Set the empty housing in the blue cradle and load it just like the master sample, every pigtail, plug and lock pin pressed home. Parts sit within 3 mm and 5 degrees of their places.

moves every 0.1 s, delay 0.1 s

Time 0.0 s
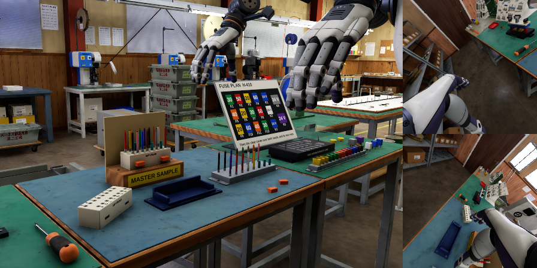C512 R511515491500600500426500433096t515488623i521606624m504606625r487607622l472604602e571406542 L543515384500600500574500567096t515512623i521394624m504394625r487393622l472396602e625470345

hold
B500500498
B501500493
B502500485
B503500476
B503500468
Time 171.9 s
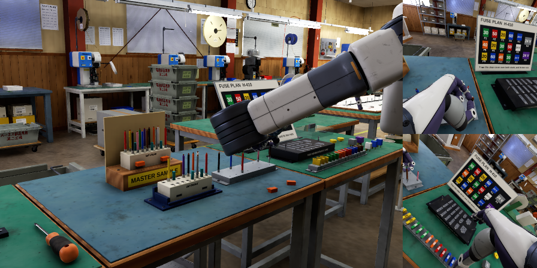C512 R636543594500600500419500559096t515488623i521606624m504606625r487607622l472604602e698434546 L558574550545572553576500435000t517463606i519448608m507456567r490459560l478460554e520537433

L500500500
hold
hold
L500502500
L500503500
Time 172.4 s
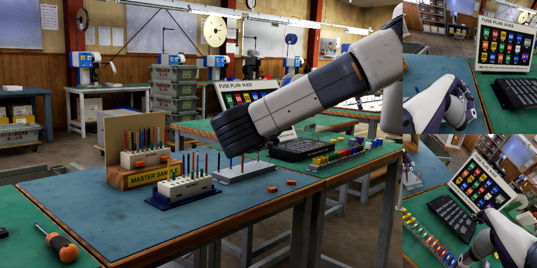C512 R636543594500600500419500559096t515488623i521606624m504606625r487607622l472604602e698434546 L558574549546570554576500435000t517463606i519448608m507456567r490459560l478460554e520538432

L500504500
L500504500
hold
L500502500
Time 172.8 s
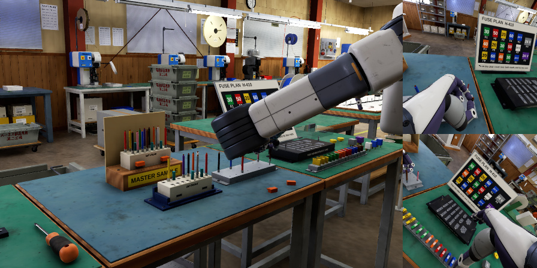C512 R636543594500600500419500559096t515488623i521606624m504606625r487607622l472604602e698434546 L558576549546570554576499435000t517463606i519448608m507456567r490459560l478460554e520538432

hold
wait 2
L500502500
L500504500
L500506500
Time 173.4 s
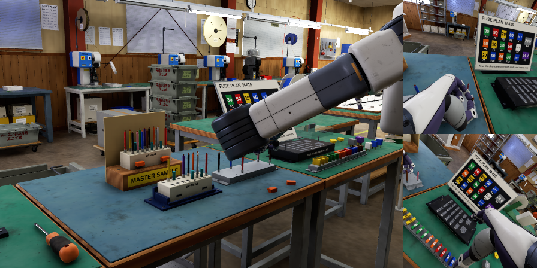C512 R636543594500600500419500559096t515488623i521606624m504606625r487607622l472604602e698434546 L558576549546570554576500435000t517463606i519448608m507456567r490459560l478460554e520539432

L500505500
L500503500
hold
hold
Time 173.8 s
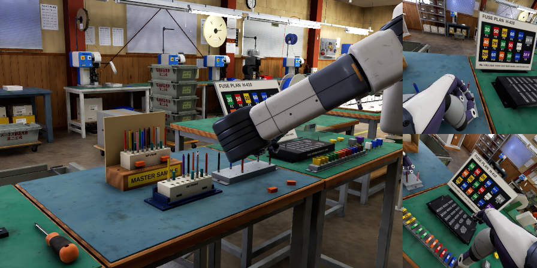C512 R636543594500600500419500559096t515488623i521606624m504606625r487607622l472604602e698434546 L558578549546570554576500435000t517463606i519448608m507456567r490459560l478460554e521540432

Li501502500
Lt500499500i500501500
Lt500501500i500499500
Lt500504500i499497499
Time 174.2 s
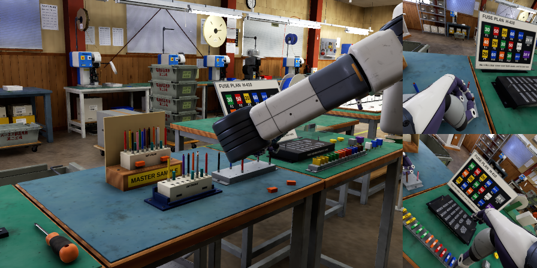C512 R636543594500600500419500559096t515488623i521606624m504606625r487607622l472604602e698434546 L558578549546570554576500435000t517463607i519448608m507456567r490459560l478460554e521540432

Lt500506500i499494499
Lt500504500i499491500m500500502r500500502l500500502
Lm500501504l501502503
Lr500500502l501501504
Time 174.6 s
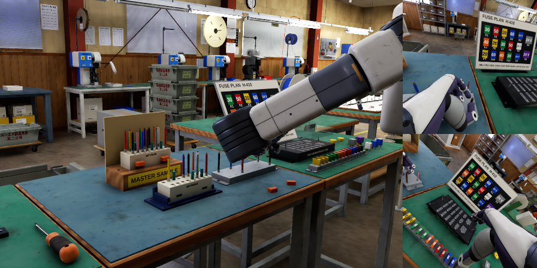C512 R636543594500600500419500559096t515488623i521606624m504606625r487607622l472604602e698434546 L558578549546570554576500435005t517468606i518441608m507456568r490459561l478460555e521540432

L500500500499500500500m500501504r500500502
L500500500497499503500m500500503r500500502l500500502
L501500501494498507500r500500502
L502500501490498510500r500500502
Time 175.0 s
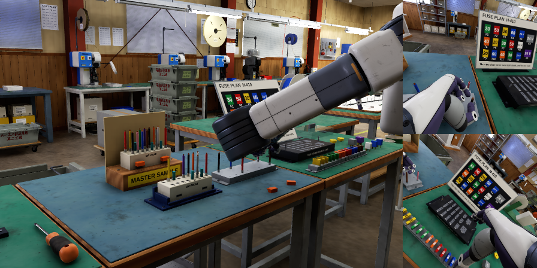C512 R635543594500600500419500559096t515488623i521606624m504606625r487607622l472604602e698434546 L558578549543574552577500436006t517468606i518438608m507457573r490459564l479461559e521539434

L502500501488497512500
L501499502487496513500r500501501
L501499501486496514500
L501499501485497514500
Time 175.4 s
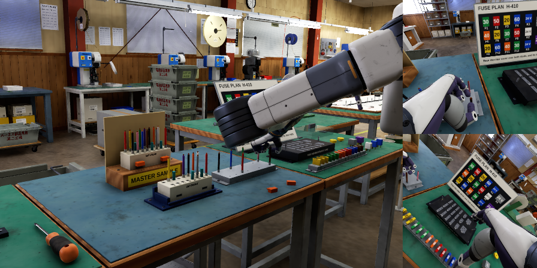C512 R636543594500600500419500559096t515488623i521606624m504606625r487607622l472604602e698434546 L558579549529586542580502439006t517468606i518438608m507457574r490460566l478461559e521535441

L501499501485497514500m500500501
L502499502485496514500
L502499502485496514500
L502500501485497513500
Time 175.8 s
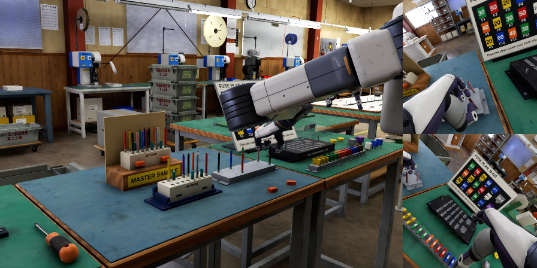C512 R636543594500600500419500559096t515488623i521606624m504606625r487607622l472604602e698434546 L558579549508597522582506443006t517468606i518438608m507457574r490460566l478461559e526527456

L501499501486497512500
L501499501489497510500
L501499501492498507500
L501500500495499504500
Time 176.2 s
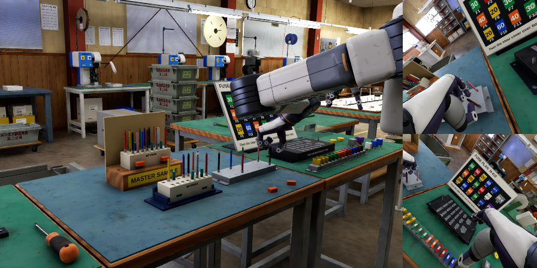C512 R636543594500600500419500559096t515488623i521606624m504606625r487607622l472604602e698434546 L558579549494600507583508445006t517468606i518438608m507457574r490460566l478461559e531523466

L500500500
hold
hold
Lt500495500i500505500
hold
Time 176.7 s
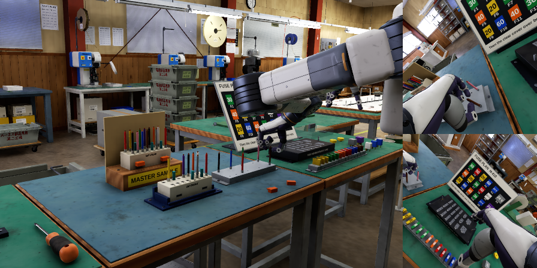C512 R636543594500600500419500559096t515488623i521606624m504606625r487607622l472604602e698434546 L558579549493600504583508445006t517468606i518438608m507457574r490460566l478461559e532523467

Li500505500
Li501505500
Lt500499500i501505500
Lt500504500i501505500
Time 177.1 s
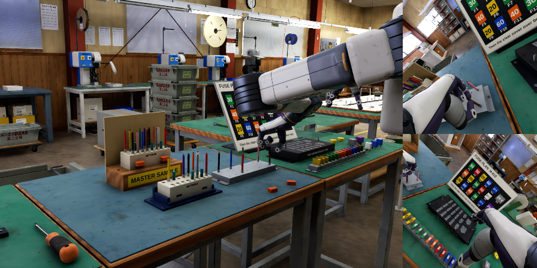C512 R636543594500600500419500559096t515488623i521606624m504606625r487607622l472604602e698434546 L558579549493600505583509445000t517463607i518444608m507457574r490460566l478461559e532523467

Lt501497497i501504497m500500499r500500499
Lt502490494i502508494m500500497r500500497l501500498
Lt502484491i502511491
Lt502486492m500500497r500500497l501499497
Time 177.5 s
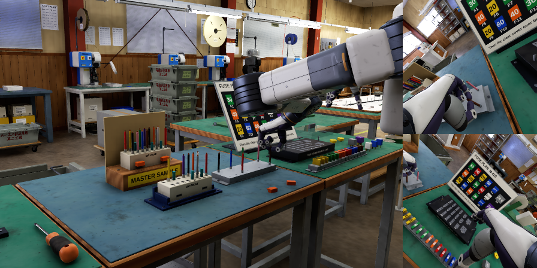C512 R636543594500600500419500559096t515488623i521606624m504606625r487607622l472604602e698434546 L558579549493600505583508445000t518464605i521447607m507457572r490460564l479461558e532523467

L500495500t502485492i500513492m500500497r500500497
L500486500m500500497l501500498
L499472499m500500497r500500497l500500498e494488499
L497459497m500500497l500500498e491482498
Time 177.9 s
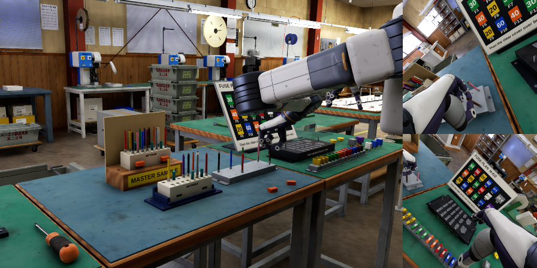C512 R636543594500600500419500559096t515488623i521606624m504606625r487607622l472604602e698434546 L558575549493600505583509445000t517463606i520447608m507457569r490460561l479460555e531520467

L488457488e483472492
L474465475m500500497r500499498l500499498e472467478
L463476464e465475462
L458485458e466486453
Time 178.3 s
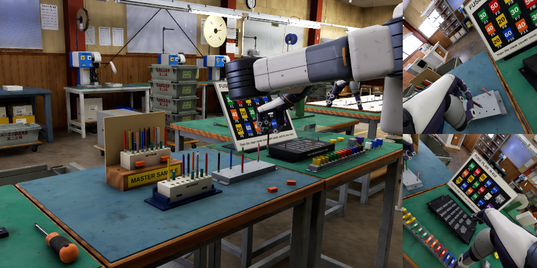C512 R636543594500600500419500559096t515488623i521606624m504606625r487607622l472604602e698434546 L553561544492600505583509445000t517463606i520447608m507457566r490460559l479460553e525512463

L456489456m500499498r500499498l500499498
L455490456
L456491457
L456491457m500499499r499498499
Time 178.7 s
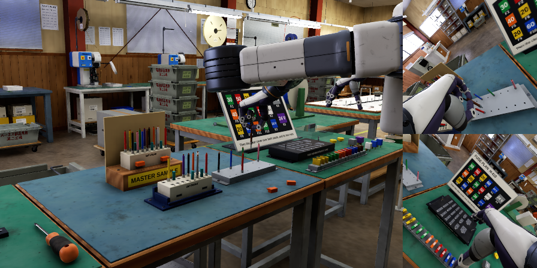C512 R635543594500600500419500559096t515488623i521606624m504606625r487607622l472604602e698434546 L534556525493600505583509445000t517463606i520447608m507456563r490459556l478459551e510506437

L456490457
L456490456
L456491456
L456491456
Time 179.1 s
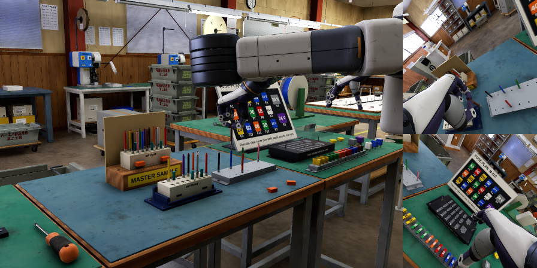C512 R636543594500600500419500559096t515488623i521606624m504606625r487607622l472604602e698434546 L519552510493600505583509445000t517463606i520447608m507455562r490457556l478458551e506503419

L456490456
L456490456
L457496458
L460506461
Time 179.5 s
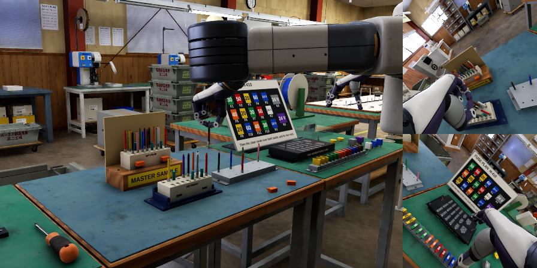C512 R636543594500600500419500559096t515488623i521606624m504606625r487607622l472604602e698434546 L500548491493600505583509445000t517463606i520447608m507455562r490457556l478458551e508499390

L470521470
L484535484
L495538496
L500531501
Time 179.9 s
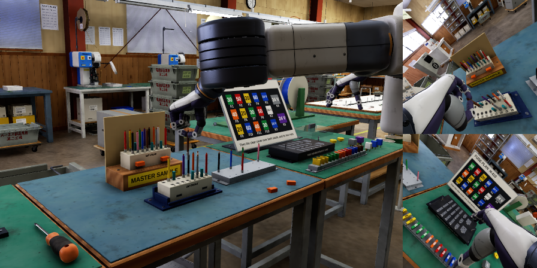C512 R636543594500600500419500559096t515488623i521606624m504606625r487607622l472604602e698434546 L490555481493600505583508445000t517463606i519447608m507455562r490457556l478458551e511501382

L501519501
L501508500
hold
hold
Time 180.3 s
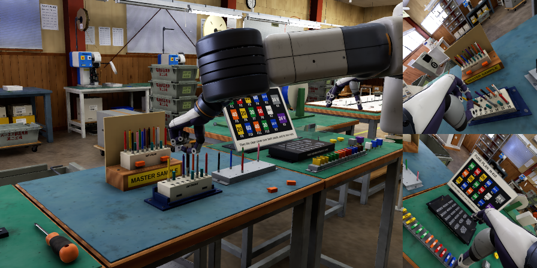C512 R636543594500600500419500559096t515488623i521606624m504606625r487607622l472604602e698434546 L490564481493600505583508445000t517463606i519447608m507455562r490457556l478458551e511505382

L500500500
L500501500
L500505500501500500500
L500510499502500500500
L500512499
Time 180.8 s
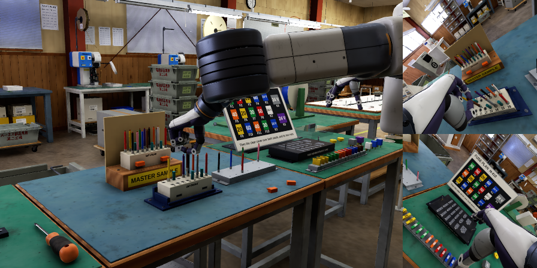C512 R636543594500600500419500559096t515488623i521606624m504606625r487607622l472604602e698434546 L490565481493600505583509445000t517463606i519447608m507455562r490457556l478458551e511506382

L500511500t504486491i503514490
hold
L501503500
R500500500
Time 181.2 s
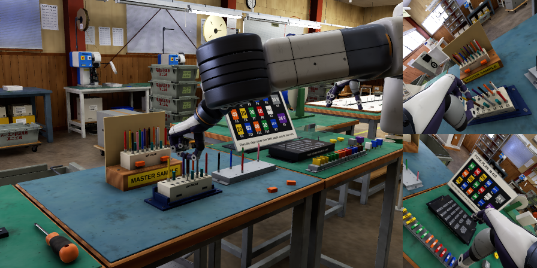C512 R636543594500600500419500559096t515488623i521606624m504606625r487607622l472604602e698434546 L490568481493600506583510445000t518463606i519447608m507455562r490457556l478458551e511507382

hold
hold
L499504500t502481489i504517487
L499507500t502480488i504518486
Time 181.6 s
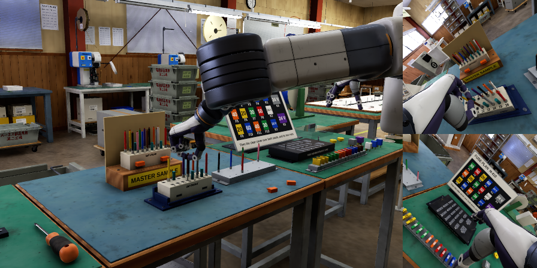C512 R636543594500600500419500559096t515488623i521606624m504606625r487607622l472604602e698434546 L490568481493600506583510445000t519463606i519447608m507455562r490457556l478458551e511507382

L500511500
L500512500i505519486
L501512500500500499500
L500513499
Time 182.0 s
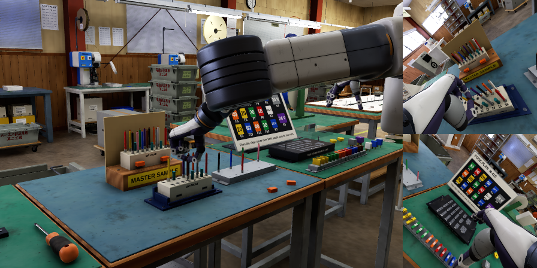C512 R636543594500600500419500559096t515488623i521606624m504606625r487607622l472604602e698434546 L490570481492599507583510445000t519463605i519447608m507455562r490457556l478458551e512508382

L500512499
L500509499
L499504499
L499500500t502485492i503515490
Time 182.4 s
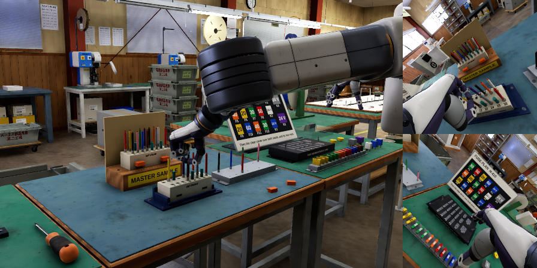C512 R636543594500600500419500559096t515488623i521606624m504606625r487607622l472604602e698434546 L490571481493599507583510445000t518463605i519447608m507455562r490457556l478458551e512508382

L499499500t501495498i501506497
Lt500501500i500499500
Lt500503500i500497500
Lt500505500i499494500
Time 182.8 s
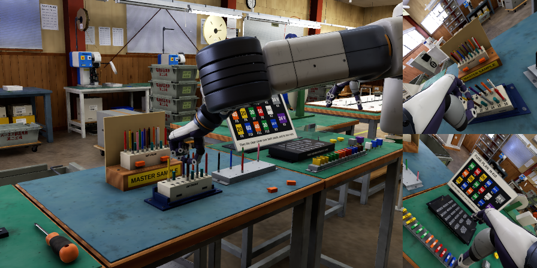C512 R636543594500600500419500559096t515488623i521606624m504606625r487607622l472604602e698434546 L490571481493600507583509445000t518464606i519446608m507455562r490457556l478458551e512508382

Lt500507501i499491499m500501505r500502504l500501504
Lt500504501i499493500m500502507r500501504l500501503
Lt499500500m500502508r500502507l501502506
Li500500501m500500506l500500503
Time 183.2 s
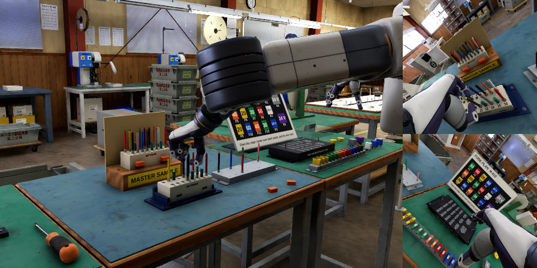C512 R636543594500600500419500559096t515488623i521606624m504606625r487607622l472604602e698434546 L490571481493600507583509445008t518470607i518438607m507457568r490458559l478460554e512508382

Lm500499505r500500504l500500503
Lr500500502l500500502
Lr500500502
hold
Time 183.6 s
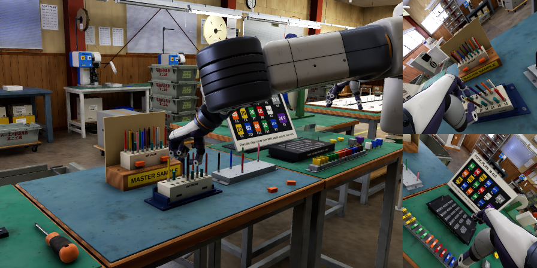C512 R636543594500600500419500559096t515488623i521606624m504606625r487607622l472604602e698434546 L490571481493600507583509445006t517468606i518438608m507456574r490459564l478460558e512508382

Lr500500502l501500501
L500493501
L501481502
L508477511500502500500l500501501
L519485527500506500500
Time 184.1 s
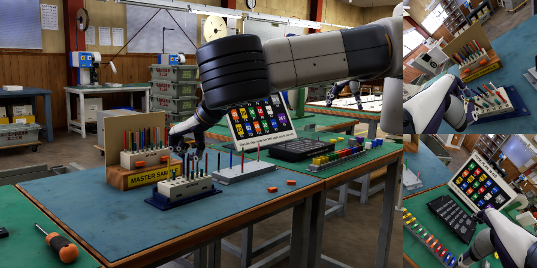C512 R636543594500600500419500559096t515488623i521606624m504606625r487607622l472604602e698434546 L491566482493600507583509444006t517468606i518438608m507456574r490459566l479461559e511506383

L529496541500510500500
L533502549500511501500e489503543
L534505550499511501500e491505548
L535505551499511500500e494507551
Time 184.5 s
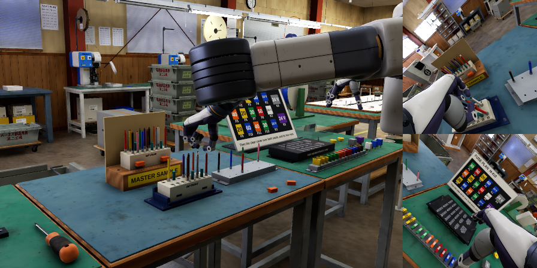C512 R636543594500600500419500559096t515488623i521606624m504606625r487607622l472604602e698434545 L503565500493600507574510433006t517468606i518438608m507456574r490459566l478461560e507508399

L535505550500511500500e498509550
L535504550500511500500
L536505550500512500500
L535505550500511500500
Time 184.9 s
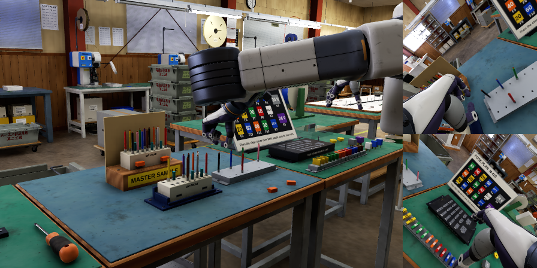C512 R636543594500600500419500559096t515488623i521606624m504606625r487607622l472604602e698434545 L517567520495600507563509423006t517468606i518438608m507456574r490459566l478461560e507511419

L535505550500511500500
L536504551500511500500
L531509544500510500500
L523518533501508501500
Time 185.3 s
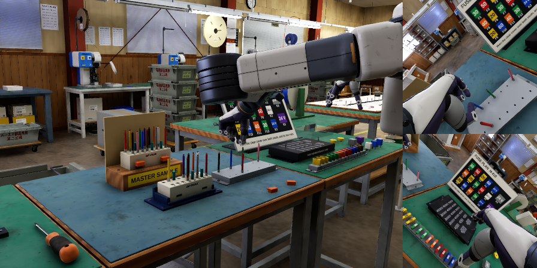C512 R636543594500600500419500559096t515488623i521606624m504606625r487607622l472604602e698434546 L531569539496600507551508414006t517468606i518438608m507456574r490459566l478461560e512513438

L514524520
L506523508501502500500
L501516502
hold
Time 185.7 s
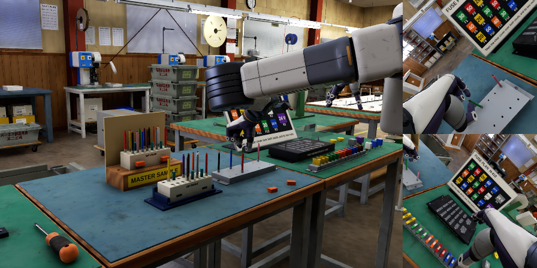C512 R636543594500600500419500559096t515488623i521606624m504606625r487607622l472604602e698434546 L534578544496600508547509412006t517468606i518438608m507456574r490459566l478461560e515517443

L500502500
hold
hold
Lt500496501i500506500
hold
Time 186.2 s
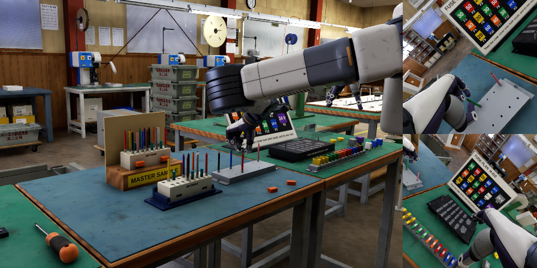C512 R636543594500600500419500559096t515488623i521606624m504606625r487607622l472604602e698434546 L534578544496600508547509412006t517468606i518438608m507456574r490459566l478461560e515518443

Lt500496500i501506499
Li501506499
Lt500498500i501505500
Lt500503500i500501500
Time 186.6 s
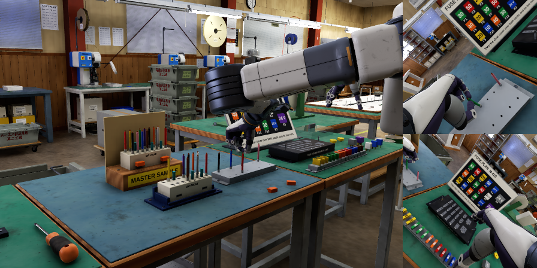C512 R636543594500600500419500559096t515488623i521606624m504606625r487607622l472604602e698434546 L534578544496600508547509412000t517464607i519446608m507456574r490459566l478461560e515518443

Lt501496497i501504497m500500499r500500498l501499498
L500500500t502490493i502509493m500500497r500500497
L500498500t502485491i503512491l501500497
L500491500t502487492i502511492m500500497r500500497l501500497
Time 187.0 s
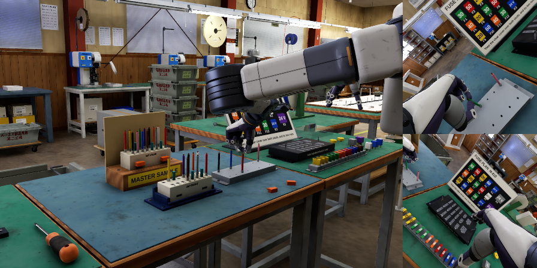C512 R636543594500600500419500559096t515488623i521606624m504606625r487607622l472604602e698434546 L534578544496600508547509412000t518464605i519447607m507456572r490459564l479460558e515518443

L500482500t502486492i503513492m500500497r500500497
L500469500m500500497r500500497l501500498
L498460498m500500497r500500497l500500498
L490458488m500500497l500500498
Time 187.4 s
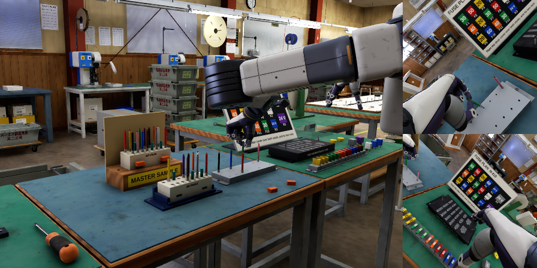C512 R636543594500600500419500559096t515488623i521606624m504606625r487607622l472604602e698434546 L534570544496600508547509412000t518463606i519447607m507456569r490460561l479461555e513512443

L480462477m500500497r500499497l500500498
L470473465
L465483460m500500497r500499498l500499498
L463490457
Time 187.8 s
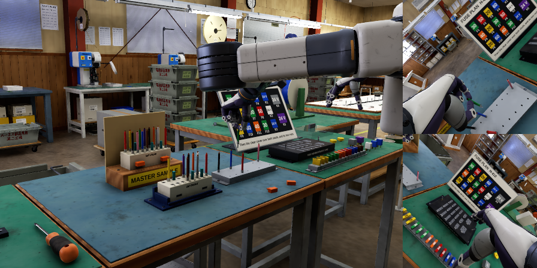C512 R636543594500600500419500559096t515488623i521606624m504606625r487607622l472604602e698434546 L526557535496600508547510412000t518463606i519447607m507456565r490459558l479461553e508504429

L464491457m500499498r500499498
L464491457
L463491457l500499499
L463491457499500500500
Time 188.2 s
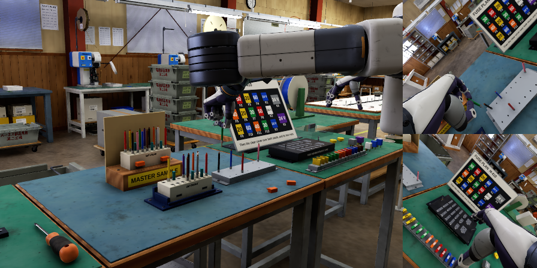C512 R636543594500600500419500559096t515488623i521606624m504606625r487607622l472604602e698434546 L511553518496600508547510412000t518463606i519447607m507455563r490458556l478459551e506501408

L463491456
L464491457
L464491457
L464491457
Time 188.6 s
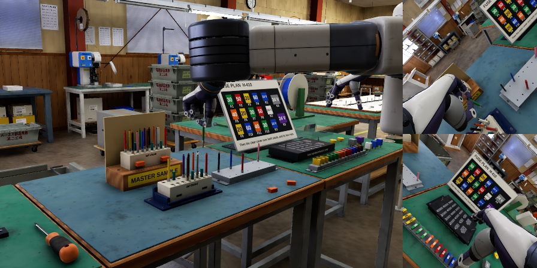C512 R636543594500600500419500559096t515488623i521606624m504606625r487607622l472604602e698434546 L497550500496600508547509412000t518463606i519447607m507455563r490458556l478459551e508498390

L465495459
L474509470
L484523481
L493527492
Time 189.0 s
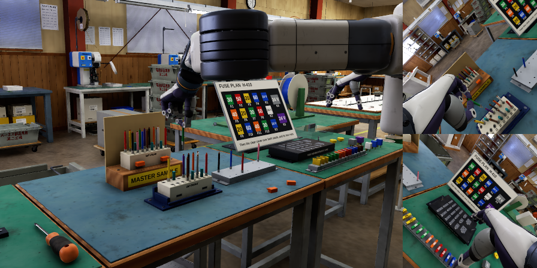C512 R636543594500600500419500559096t515488623i521606624m504606625r487607622l472604602e698434546 L485550486496600508547509412000t518463606i519447607m507455563r490458556l478459551e512499379

L497520498
L500511500
L501504500
hold
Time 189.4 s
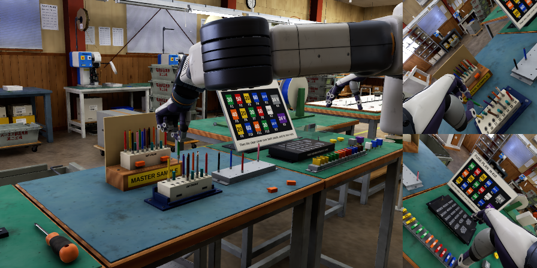C512 R636543594500600500419500559096t515488623i521606624m504606625r487607622l472604602e698434546 L484557485496600508547509412000t518463606i519447607m507455563r490458556l478459551e512501379

hold
hold
L500511501
L500522501501500500500
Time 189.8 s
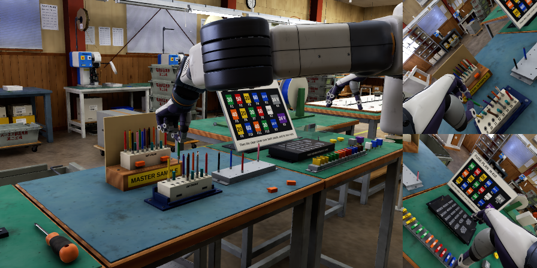C512 R636543594500600500419500559096t515488623i521606624m504606625r487607622l472604602e698434546 L484557485496600508547509412000t518463606i519447607m507455563r490458556l478459551e512501379

L500526500e500507502
L500522500e500505501
L500516500e499502503
L501513500e500505501
